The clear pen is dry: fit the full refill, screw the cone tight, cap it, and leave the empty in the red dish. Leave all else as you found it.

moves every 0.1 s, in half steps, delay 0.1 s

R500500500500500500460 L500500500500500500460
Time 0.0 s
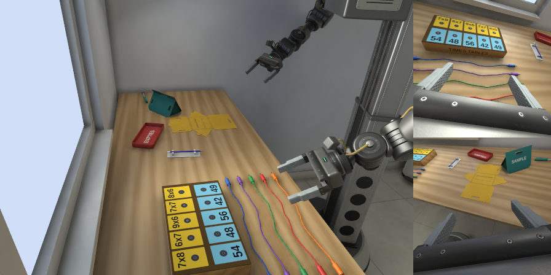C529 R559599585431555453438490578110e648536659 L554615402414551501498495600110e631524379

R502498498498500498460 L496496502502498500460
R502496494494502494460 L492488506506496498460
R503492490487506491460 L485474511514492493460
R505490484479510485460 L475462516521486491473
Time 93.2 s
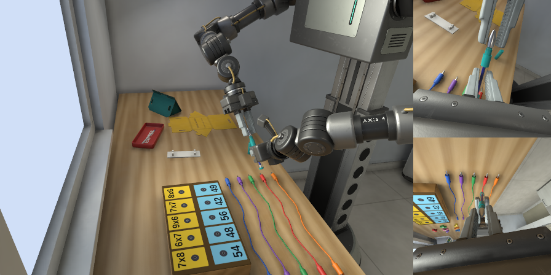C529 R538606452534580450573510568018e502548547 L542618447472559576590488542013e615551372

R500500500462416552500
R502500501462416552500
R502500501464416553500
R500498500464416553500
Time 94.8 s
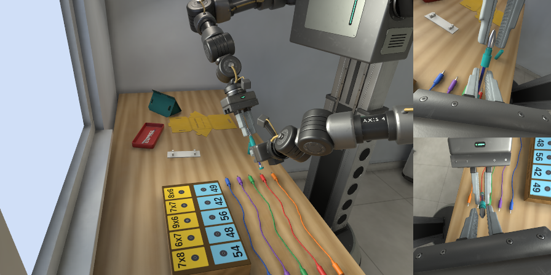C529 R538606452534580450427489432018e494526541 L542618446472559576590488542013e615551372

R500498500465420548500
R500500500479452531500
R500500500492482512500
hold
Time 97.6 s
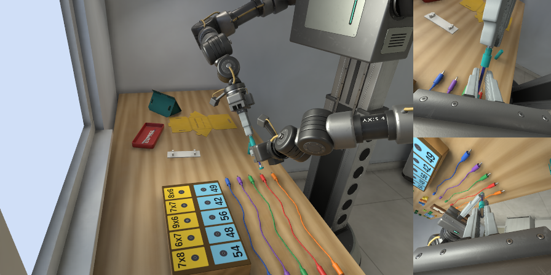C529 R538606452534579450548531582010e502548547 L542618447472559576590488542013e615551372

R500500500536584447500
R500500500536584447500
R500500500536584447500
R500500500536584447500
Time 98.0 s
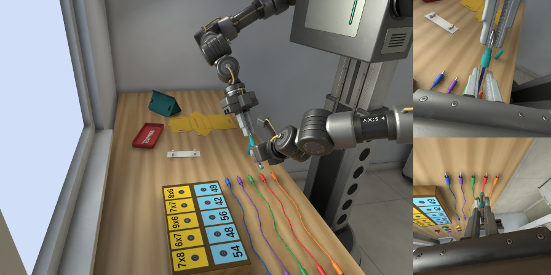C529 R538606452535579450591485539010e505553547 L542618447472559576590488542013e615551372

R500500500536582447500
R500498500536582447500
R502498501538584448500
R500500500538584448500
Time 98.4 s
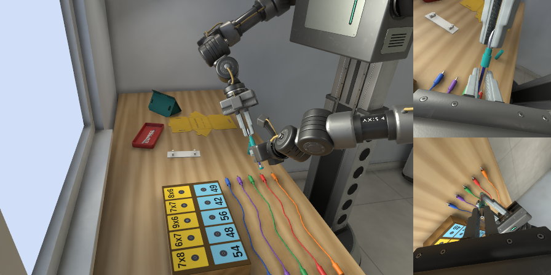C529 R538606452535580450581448473010e508558546 L542618447472559576590488542013e615551372

R500500500533578452500e510514500
R500500500520550470500
R500500500508518488500
hold
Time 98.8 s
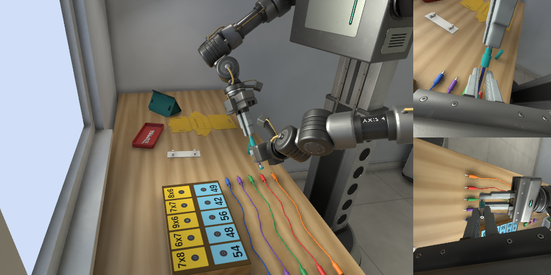C529 R538606452534580450543440433010e510560546 L542618447472559576590488542013e615551372

hold
R500498500500500500510
R500498500500500500508
hold
hold
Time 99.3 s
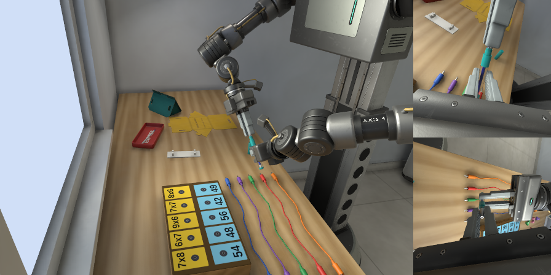C529 R538606452535580451542440432017e509560546 L542618446472559576590487542013e615551372

R502500501
hold
R499500502491480513500
R499500502478448533500
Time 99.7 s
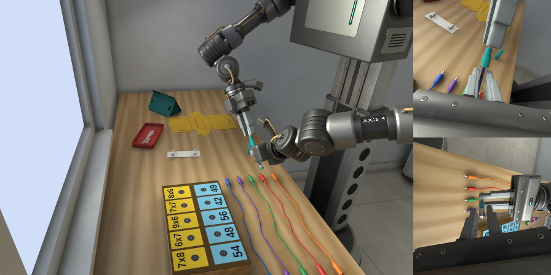C529 R538606452535580450548440436018e509559546 L542618446472559576590488542013e615551372

R500500500467424548500
R500500500462414552500
R500500500461414553500
R500500500463414555500
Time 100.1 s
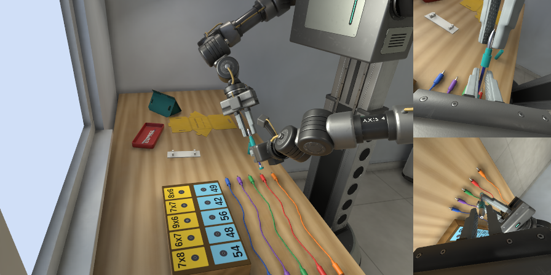C529 R538606452535579450590457494018e506556547 L542618446472559576590488542013e615551372

R502498501464414553500
R500498500464414553500
R500500500463414555500
R500500500461416553500e483472503
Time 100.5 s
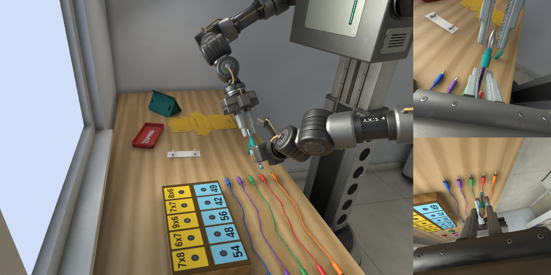C529 R538606452535580451581501559018e503551546 L542618446472559576590488542013e615551372

R499500502462416552500
R499500502463414555500
R502500501464414553500
R500500500464416553500
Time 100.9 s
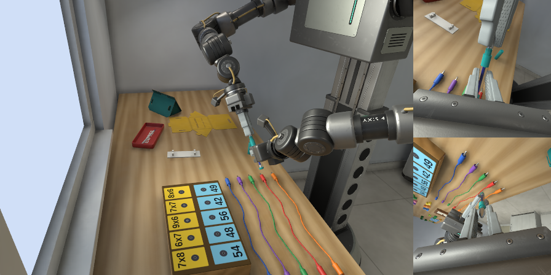C529 R538606452535580451523544587018e500545546 L542618447472559576590488542013e615551372

R500498500463416555500
R502500501461414553500
R500500500462414552500
R500500500463414555500
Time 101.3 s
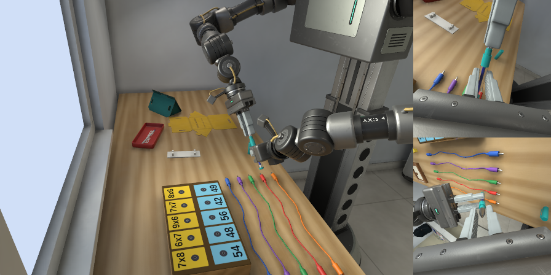C529 R538606452535579450451561562018e498540546 L542618447472559576590488542013e615551373

R500498500463416555500
R500500500463414555500
R500500500464414553500e490466490
R500498500464414553500
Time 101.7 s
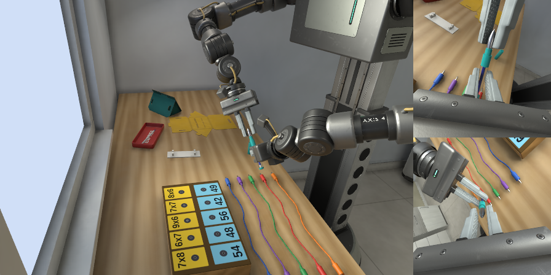C529 R538606452534580450408540500018e496534544 L542618447472559576590488542013e615551372

R500498500464414553500
R500500500461414553500
R502500501461416553500
R501500503464416553500
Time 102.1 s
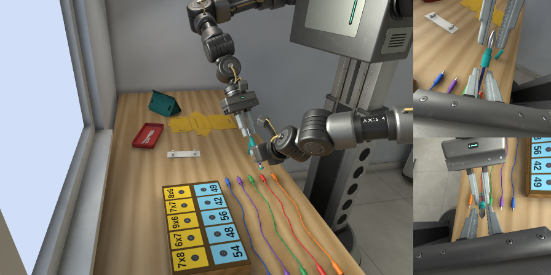C529 R538606452534579450422495438018e495528542 L542618446472559576590488542013e615551372

R499500502472434541500
R500500500485466521500
hold
hold
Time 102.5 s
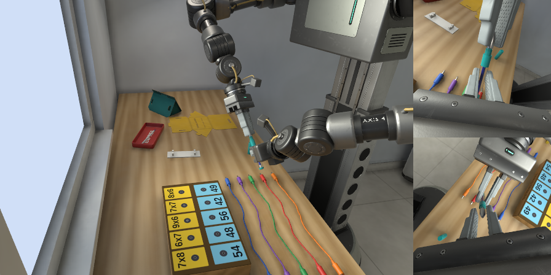C529 R538606452534580450447472420018e494525541 L542618446472559576590488542013e615551372

R500498500501500498482
hold
hold
hold
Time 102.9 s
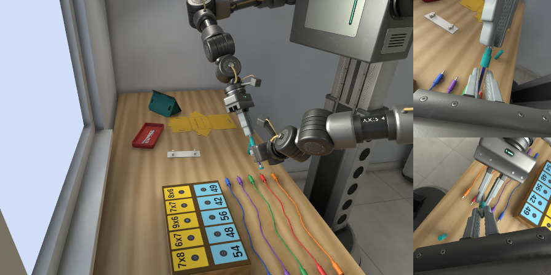C529 R538606452535580451447473419010e494525540 L542618447472559576590488542013e615551372

hold
hold
R500500500508520488500
R500500500522554467500
R500500500533578452500
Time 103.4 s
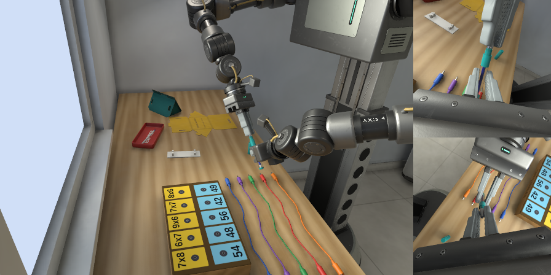C529 R538606452535580450431486429010e495527541 L542618446472559576590488542013e615551372

R500502500536584447500e504524508
R500502500537586445500
R500500500536586447500
R502500501538586448500
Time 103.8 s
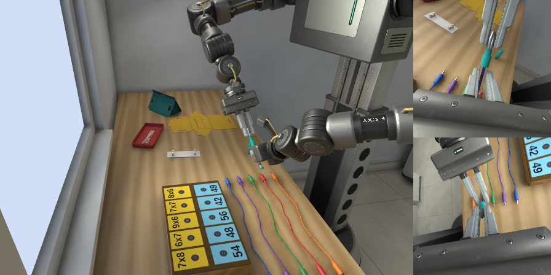C529 R538606452535579450406532487010e496533544 L542618446472559576590488542013e615551372

R502500501536584447500
R502500501537584445500
R500502500537584445500
R500500500537586445500
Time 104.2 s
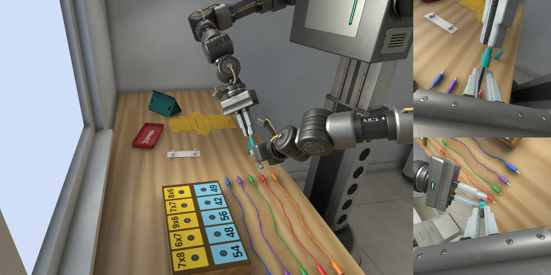C529 R538606452535579450438559552010e498539545 L542618447472559576590488542013e615551372

R502500501539586447500
R502500501539586447500
R502500501536586447500
R502500501536584447500e509520504
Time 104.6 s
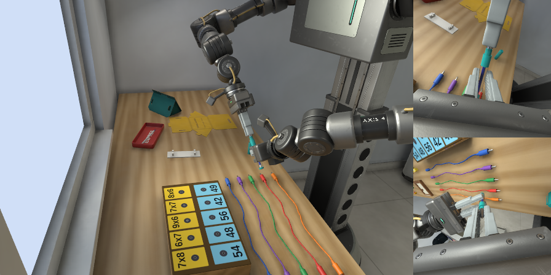C529 R538606452534580450508550586010e500545547 L542618447472559576590488542013e615551372

R502500501537584445500
R501500498537586445500
R503500499537586445500
R501500498537586445500
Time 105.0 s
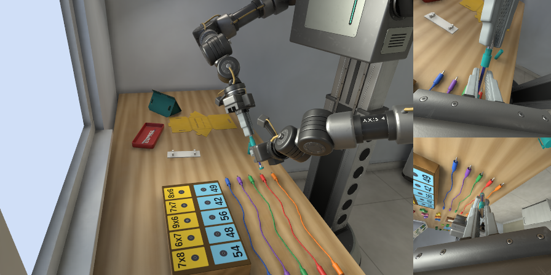C529 R538606452534580450573511567010e503550547 L542618446472559576590488542013e615551372

R500500500536584447500
R500500500536584447500
R500500500536584447500
R500500500537586445500
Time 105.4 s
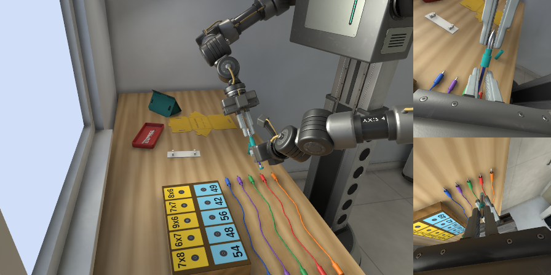C529 R538606452534580450593465508010e506555546 L542618446472559576590488542013e615551372

R501500498537586445500e511516498
R501500498536586447500
R500500500536586447500
R500500500528566459500
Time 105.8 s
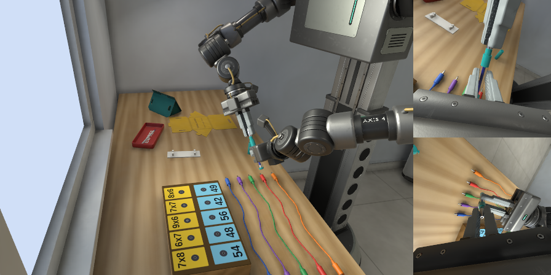C529 R538606452534580450557440444010e509559546 L542618446472559576590488542013e615551372

R500500500515534479500
hold
hold
R500500500499500502510
R500500500499500502508
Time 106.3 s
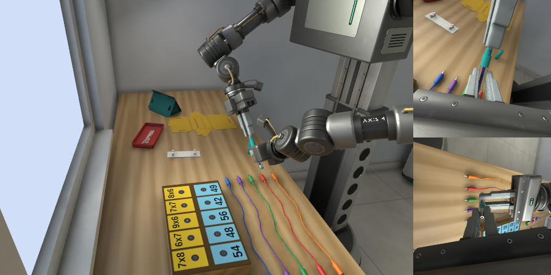C529 R538606452535580451542440432010e510560546 L542618446472559576590487543013e615551372

hold
hold
R500500500498494503500
R500500500485464521500
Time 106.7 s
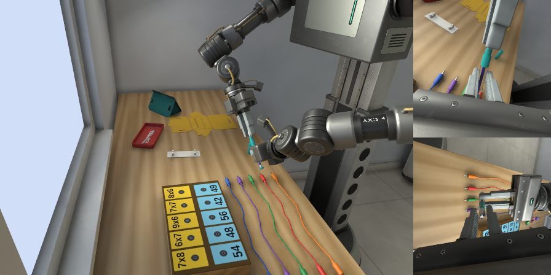C529 R538606452534580450543440433018e510560546 L542618447472559576590488542013e615551372

R500500500471432543500
R500498500462416552500
R500498500462414552500
R501500503463414555500
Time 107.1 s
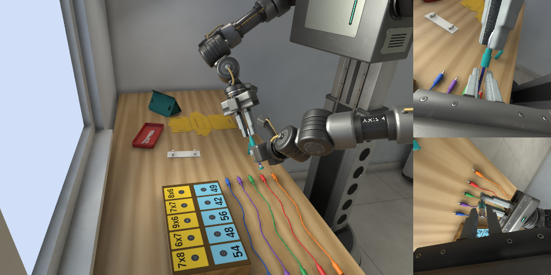C529 R538606452535579450583449478018e507557546 L542618447472559576590488542013e615551372

R499500502463414555500
R500500500463412555500
R500498500463414555500e483472500
R502500501463414555500
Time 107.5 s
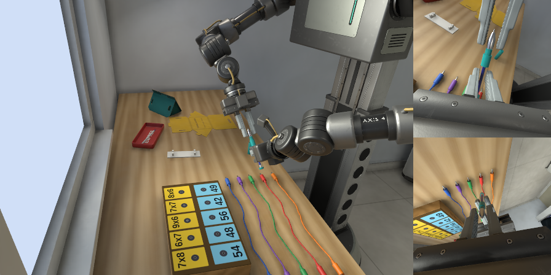C529 R538606452535580450589490545018e504552547 L542618447472559576590488542013e615551372

R500500500463414555500
R500500500463412555500
R500498500461414553500
R500498500461414553500
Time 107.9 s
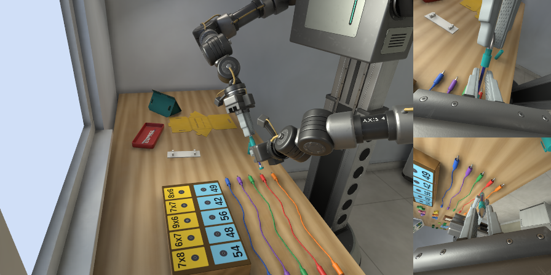C529 R538606452534580451539536585018e501546546 L542618447472559576590488542013e615551372

R499500502463412555500
R500500500463414555500e486468493
R503500499464414553500
R500498500463414555500
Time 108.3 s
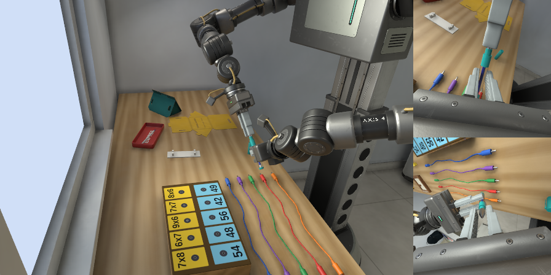C529 R538606452535580450465560572018e498540545 L542618447472559576590487542013e615551372

R500498500461414553500
R499500502462414552500
R500500500463414555500
R500500500463416555500
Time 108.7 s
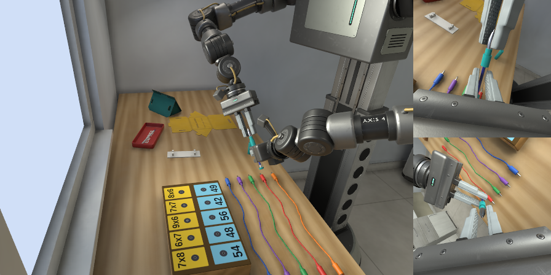C529 R538606452535580450413547515018e496535544 L542618447472559576590488542013e615551372

R502500501463414555500
R500500500463412555500
R500500500463412555500e493466488
R500500500462414552500
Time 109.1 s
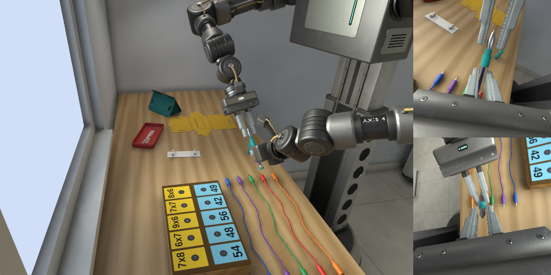C529 R538606452534580450415505448018e495528542 L542618446472559576590488542013e615551372

R500498500465420548500
R502498501479450531500
R502500501492482512500
hold
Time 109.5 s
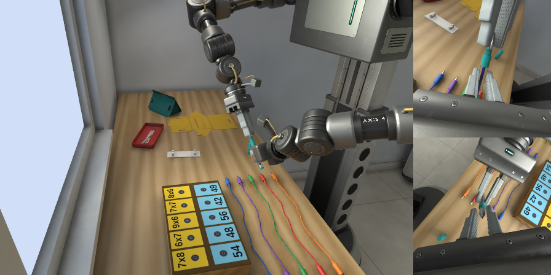C529 R538606452535580450451470418018e494525540 L542618446472559576590488542013e615551372

R499500502500500500482
hold
hold
R500500500
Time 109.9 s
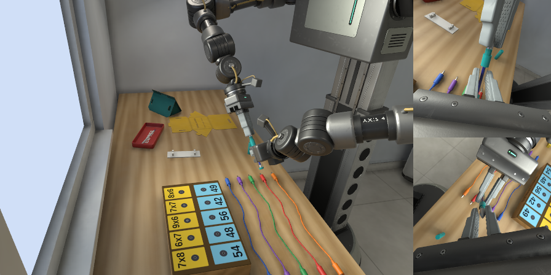C529 R538606452535579450451470418011e494525540 L542618447472559576590488542013e615551372

R500500500503506495500
R500500500516538477500
R500500500529570457500
R500500500536584447500
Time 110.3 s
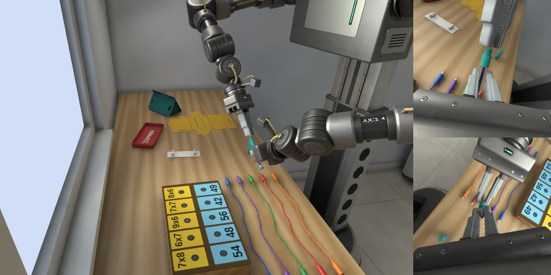C529 R538606452534580450433483427010e495527541 L542618446472559576590488542013e615551372

R500500500537586445500
R502500501537588445500e505524511
R502500501538588444500
R500500500537586445500
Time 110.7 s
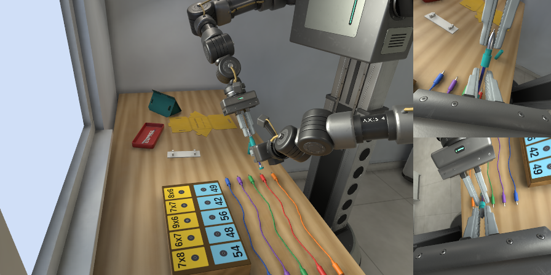C529 R538606452534579450406531484010e496533544 L542618447472559576590488542013e615551372

R500500500540588445500
R500500500539588447500
R500500500537588445500
R502500501538588444500
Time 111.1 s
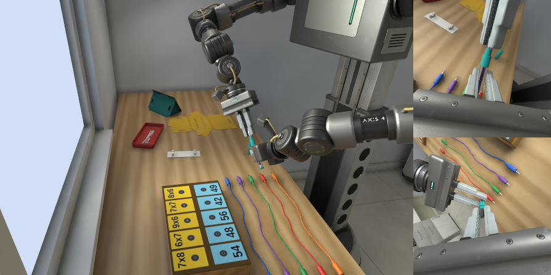C529 R538606452534580450438559552010e498540545 L542618447472559576590488542013e615551372

R502500501538588444500
R500500500537588445500
R500500500537588445500
R500500500538588444500
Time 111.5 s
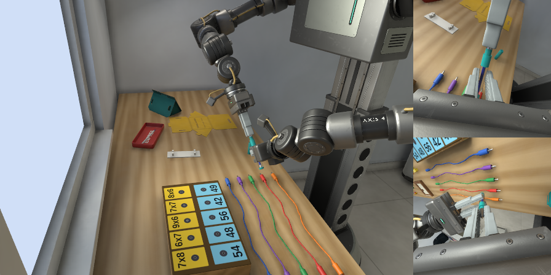C529 R538606452534579450510550586010e501546546 L542618447472559576590488542013e615551372

R502500501537586445500e510518500
R502500501538588444500
R500500500538588444500 L500500500500498500500
R500500500537588445500 L500500500
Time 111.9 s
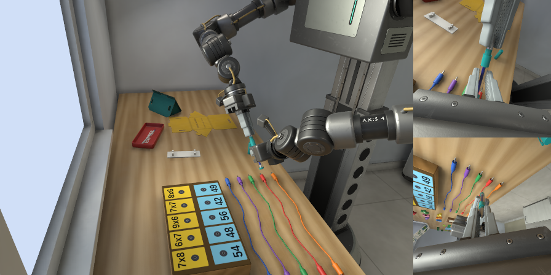C529 R538606452535579450575509566010e503551547 L542618447473559576590487542013e615551373

R500500500539588447500
R500500500538586444500
R501500498536582447500
R501500498522552467500
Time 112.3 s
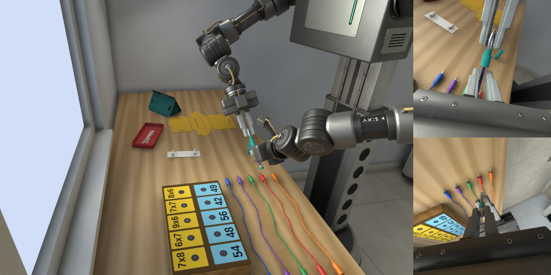C529 R538606452535579450592462505011e507556546 L542618446472559576590487543013e615551373

R500500500508520488500
hold
hold
R502500501500500500512
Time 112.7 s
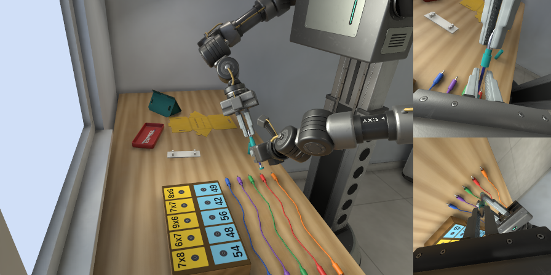C529 R538606452535579450588454488010e507557546 L542618447472559576590487542013e615551372

hold
hold
hold
R499498502
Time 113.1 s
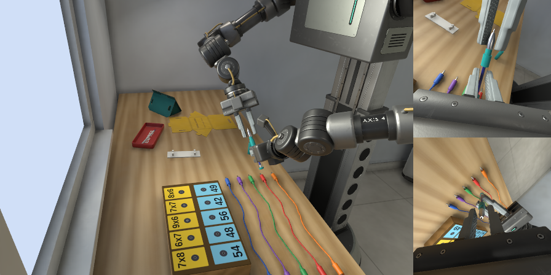C529 R538606452535579450588454488022e507557547 L542618447472559576589487543013e615551372

R494488508
R490476515502500501518
R486468527503498502500
R487472537505496506500e472460517
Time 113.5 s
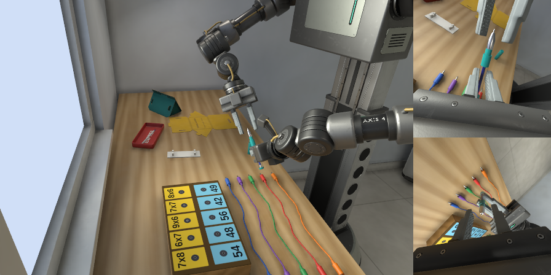C529 R536602455534580451589455488040e505554548 L542618447472559576589487543013e615551372

R498496542513494513500e471454504
R512524542518490520500e480456484
R518538544522486525500e484456470
R517540543524486526500e487452459
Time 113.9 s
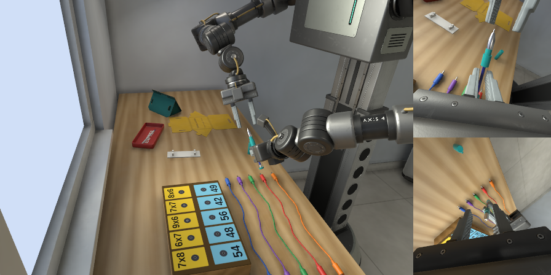C529 R537605465525590463595469490040e500544547 L542618447472559576589487543013e615551372

R518542544523486523500e492456451
R518540544524486521500e498460446
R518540544524486521500e505460436
R517538543525486520500e510458429
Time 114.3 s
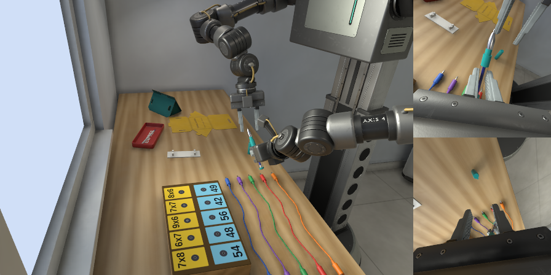C529 R541614474512598482599487496040e499536536 L542618447472559576589487543013e615551372

R518540544525484520500e519468426
R516538540525486517500e527480429
R510542528518490512500e524492446
R504542515e516504472
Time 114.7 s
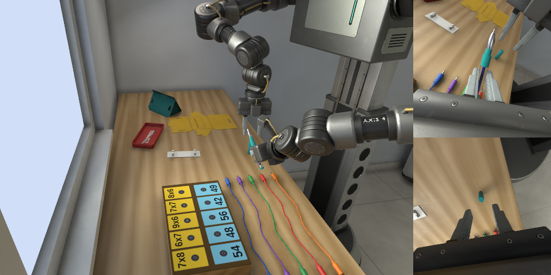C529 R544623482501600499600499504040e504531522 L542618446472559576589487543013e615551372

R501528506e508508491
R499510502500500500500e503506499
Re503504499
hold
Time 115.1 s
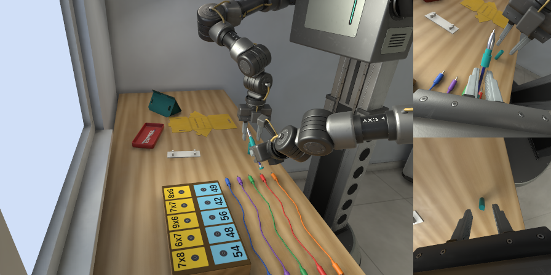C529 R544627483500600500600500505040e505532521 L542618447472559576589487543013e615551372

R503502499
R500518500500500500500
R499536502
R499542502
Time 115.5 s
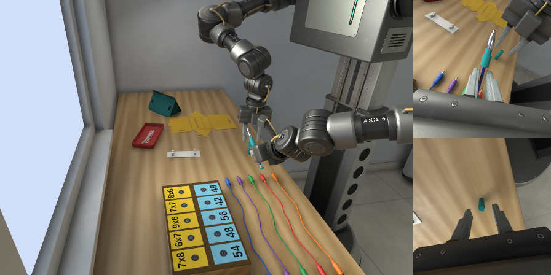C529 R544630483500600500600500505040e505535521 L542618447472559576589487543013e615551373

R500538500
R500526500
R500514500
R500506500
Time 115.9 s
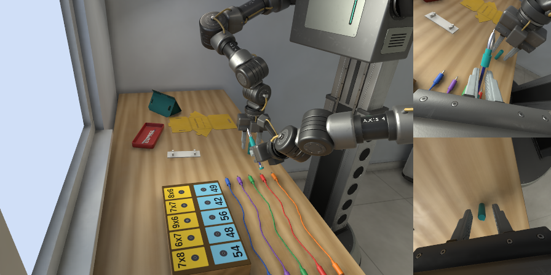C529 R544636483500600500600500505040e507539522 L542618447472559576589487543013e615551372

hold
hold
R500500500500500500460
hold
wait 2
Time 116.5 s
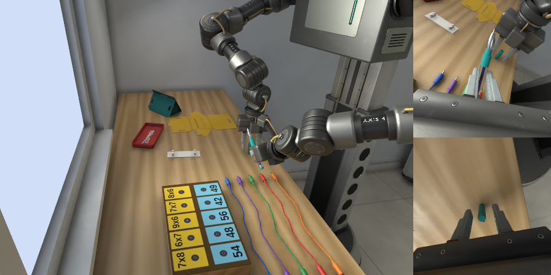C529 R544637483500600500600500505025e507539522 L542618447472559576589487543013e615551372

hold
hold
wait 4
R500480500
R500458500500498500500
